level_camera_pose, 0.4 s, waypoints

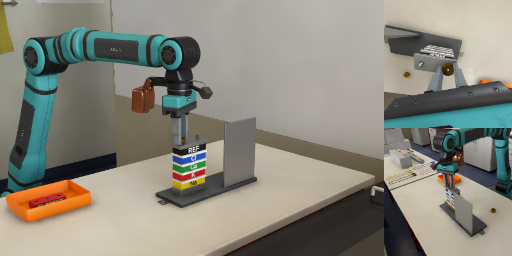R -31 355 1255, 0 100 0, -41 0 -91, 25. Camera 521, 0 25 97, 100 0 0
R492589564500600500459500409025

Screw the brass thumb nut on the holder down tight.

R492589564500600501458501409046
